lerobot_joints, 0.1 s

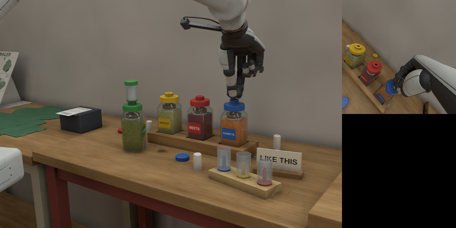R joints 62 37 73 29 61 -96, 524 -562 186, 9 -1 -100, 99 -9 9, 0, tips 22 58 177, 34 76 178, 9 74 178, -14 57 94, -30 55 85. Torso joints 518. Base. Camera -568 -695 393, 93 27 -24, 27 -96 -3
{"j1.pos": 61.6, "j2.pos": 37.5, "j3.pos": 73.4, "j4.pos": 28.6, "j5.pos": 60.6, "j6.pos": -95.8, "grip.pos": 0, "thumb_x.pos": 21.5, "thumb_y.pos": 57.8, "thumb_z.pos": 176.7, "index_x.pos": 33.9, "index_y.pos": 76.3, "index_z.pos": 178.1, "middle_x.pos": 9.0, "middle_y.pos": 74.2, "middle_z.pos": 178.3, "ring_x.pos": -13.9, "ring_y.pos": 57.0, "ring_z.pos": 93.7, "little_x.pos": -30.0, "little_y.pos": 55.2, "little_z.pos": 84.7, "t1.pos": 517.5, "forward.pos": 0.0, "left.pos": 0.0, "turn_left.pos": 0.0}

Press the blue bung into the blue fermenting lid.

{"j1.pos": 61.6, "j2.pos": 37.9, "j3.pos": 74.0, "j4.pos": 29.4, "j5.pos": 59.8, "j6.pos": -96.4, "grip.pos": 0, "thumb_x.pos": 22.5, "thumb_y.pos": 70.8, "thumb_z.pos": 171.7, "index_x.pos": 31.9, "index_y.pos": 70.3, "index_z.pos": 175.1, "middle_x.pos": 8.0, "middle_y.pos": 67.2, "middle_z.pos": 174.3, "ring_x.pos": -13.9, "ring_y.pos": 56.9, "ring_z.pos": 91.7, "little_x.pos": -30.0, "little_y.pos": 56.2, "little_z.pos": 82.7, "t1.pos": 517.5, "forward.pos": -0.1, "left.pos": 0.0, "turn_left.pos": 0.0}
